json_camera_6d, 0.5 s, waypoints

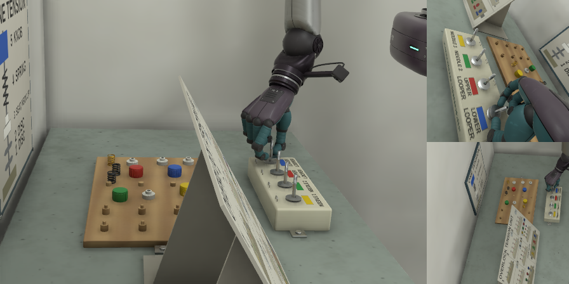R 104 32 1193, -6 95 30, -62 20 -76, 11, tips 17 28 107, 18 63 108, 6 45 63, -10 43 56, -22 42 51. Base. Camera 423, 5 -95 -30
{"arm": {"position": [0.104, 0.032, 1.193], "rotation": [0.785, 0.227, -0.576, -0.616, 0.203, -0.761], "gripper": 0.011, "thumb": [0.017, 0.028, 0.107], "index": [0.018, 0.063, 0.108], "middle": [0.006, 0.045, 0.063], "ring": [-0.010, 0.043, 0.056], "little": [-0.022, 0.042, 0.051]}, "base": [0.000, 0.000, 0.000]}

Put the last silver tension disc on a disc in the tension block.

{"arm": {"position": [0.104, 0.039, 1.194], "rotation": [0.785, 0.228, -0.576, -0.617, 0.204, -0.760], "gripper": 0.000, "thumb": [0.016, 0.031, 0.105], "index": [0.019, 0.058, 0.106], "middle": [0.006, 0.044, 0.063], "ring": [-0.010, 0.043, 0.055], "little": [-0.021, 0.042, 0.051]}, "base": [0.000, 0.000, 0.000]}
